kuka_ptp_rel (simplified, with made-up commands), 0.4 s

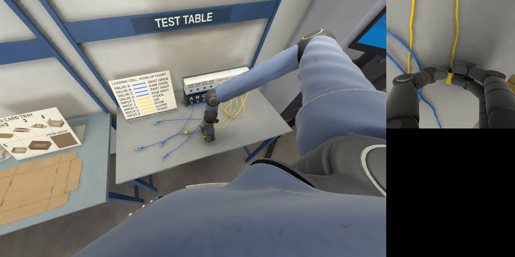R joints 86 46 -126 120 -55 -21 -34, 536 -252 7, 0 3 -100, -98 -21 0, 6, tips 0 -17 159, 15 11 160, -15 12 161. Torso joints 893. Base. Head -17 57. Camera 123 -28 845, 51 -15 -84, -29 -96 0

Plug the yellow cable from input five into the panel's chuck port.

PTP_REL {A1 0.95, A2 0.58, A3 0.35, A4 0.90, A5 -0.94, A6 0.54, A7 0.45}
GRIP(0.0)
SET_thumb({thumb_x 0.0, thumb_y 14.4, thumb_z -10.5})
SET_index({index_x 0.0, index_y -10.5, index_z -7.8})
SET_middle({middle_x 0.0, middle_y -10.2, middle_z -7.6})
